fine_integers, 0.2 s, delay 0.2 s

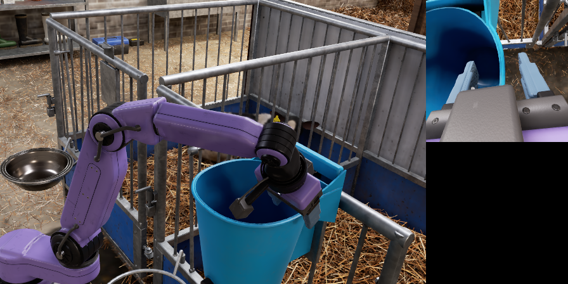R 372 -389 1261, 55 20 -81, 14 -98 -14, 62. Camera -174 -820 1725, 56 69 -46, 80 -60 7
37237,-38920,126072,-28312,-1428,-8714,6239

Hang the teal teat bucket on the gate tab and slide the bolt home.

34602,-40146,131611,-28309,-1432,-8722,7040
